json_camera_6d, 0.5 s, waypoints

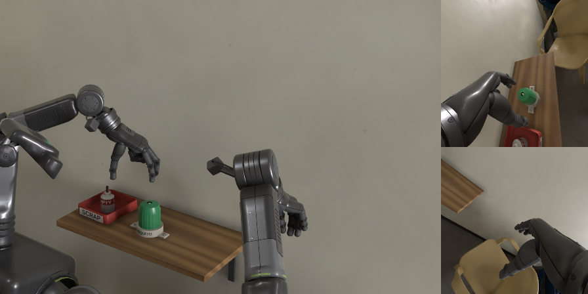R 102 186 1472, -4 92 38, 56 -30 78, 96, tips 15 -12 123, 21 106 124, 4 106 125, -13 107 122, -28 104 102. L -224 73 1881, -3 92 39, -100 -3 -1, 84, tips 15 3 125, 24 -97 126, 6 -96 126, -10 -40 66, -22 -38 58. Base. Camera 962, 4 -92 -38
{"right": {"position": [0.102, 0.186, 1.472], "rotation": [-0.830, -0.243, 0.502, 0.556, -0.300, 0.775], "gripper": 0.096, "thumb": [0.015, -0.012, 0.123], "index": [0.021, 0.106, 0.124], "middle": [0.004, 0.106, 0.125], "ring": [-0.013, 0.107, 0.122], "little": [-0.028, 0.104, 0.102]}, "left": {"position": [-0.224, 0.073, 1.881], "rotation": [0.000, 0.389, -0.921, -0.999, -0.032, -0.014], "gripper": 0.084, "thumb": [0.015, 0.003, 0.125], "index": [0.024, -0.097, 0.126], "middle": [0.006, -0.096, 0.126], "ring": [-0.010, -0.040, 0.066], "little": [-0.022, -0.038, 0.058]}, "base": [0.000, 0.000, 0.000]}

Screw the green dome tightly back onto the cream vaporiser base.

{"right": {"position": [0.103, 0.187, 1.472], "rotation": [-0.830, -0.243, 0.503, 0.557, -0.299, 0.775], "gripper": 0.096, "thumb": [0.015, -0.012, 0.123], "index": [0.021, 0.106, 0.124], "middle": [0.004, 0.106, 0.125], "ring": [-0.013, 0.107, 0.122], "little": [-0.028, 0.104, 0.102]}, "left": {"position": [-0.230, 0.068, 1.877], "rotation": [0.042, 0.391, -0.919, -0.999, -0.015, -0.052], "gripper": 0.085, "thumb": [0.016, 0.004, 0.125], "index": [0.023, -0.097, 0.126], "middle": [0.006, -0.096, 0.125], "ring": [-0.010, -0.040, 0.066], "little": [-0.021, -0.039, 0.059]}, "base": [0.000, 0.000, 0.000]}
